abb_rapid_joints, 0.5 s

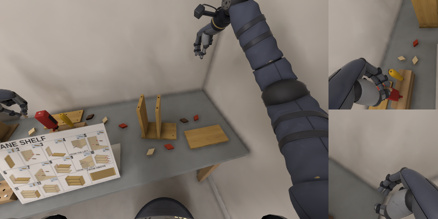R joints 86 22 -45 66 53 -92 16, 696 -168 444, 0 0 -100, 97 25 0, 21, tips 15 29 125, 24 64 125, 6 65 126, -10 40 66, -22 39 60. L joints 103 90 -95 72 117 -74 -55, 454 601 302, 0 1 -100, -83 56 0, 0, tips 15 -39 125, 24 -55 125, 6 -53 125, -10 -40 63, -22 -39 57. Torso joints 780. Base. Head 0 47. Camera 129 0 671, 68 0 -73, 0 -100 0
T_ROB_R: MoveAbsJ [86.4,21.9,-44.5,66.3,53.1,-92.3,15.8], vmax, fine, tool0;
T_ROB_R: g_MoveTo 20.8;
T_ROB_R: Set_thumb [15.2,28.9,124.7];
T_ROB_R: Set_index [23.9,64.4,125.2];
T_ROB_R: Set_middle [6.1,65.0,125.5];
T_ROB_R: Set_ring [-9.8,40.2,66.2];
T_ROB_R: Set_little [-21.5,39.0,59.7];
T_ROB_L: MoveAbsJ [102.6,90.1,-95.5,72.1,117.0,-73.9,-54.7], vmax, fine, tool0;
T_ROB_L: g_MoveTo 0.0;
T_ROB_L: Set_thumb [15.2,-38.7,124.6];
T_ROB_L: Set_index [23.9,-54.7,125.1];
T_ROB_L: Set_middle [6.4,-52.6,125.2];
T_ROB_L: Set_ring [-10.2,-40.4,63.5];
T_ROB_L: Set_little [-21.6,-39.1,57.4];
Set_torso [779.9];
Set_base [0.0,0.0,0.0];
Set_head [0.0,47.0];

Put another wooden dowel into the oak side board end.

T_ROB_R: g_MoveTo 21.2;
T_ROB_R: Set_thumb [15.1,29.1,124.6];
T_ROB_R: Set_index [23.5,64.2,125.1];
T_ROB_R: Set_middle [6.1,65.1,125.6];
T_ROB_R: Set_ring [-9.8,40.2,66.3];
T_ROB_R: Set_little [-21.3,39.0,59.8];
T_ROB_L: MoveAbsJ [100.0,88.0,-92.3,92.7,108.8,-65.1,-30.6], vmax, fine, tool0;
T_ROB_L: Set_thumb [15.7,-40.4,123.5];
T_ROB_L: Set_index [23.4,-53.1,125.4];
T_ROB_L: Set_middle [6.3,-52.5,124.7];
T_ROB_L: Set_ring [-10.3,-40.6,63.9];
T_ROB_L: Set_little [-21.4,-39.1,57.3];
Set_base [0.2,0.0,0.0];
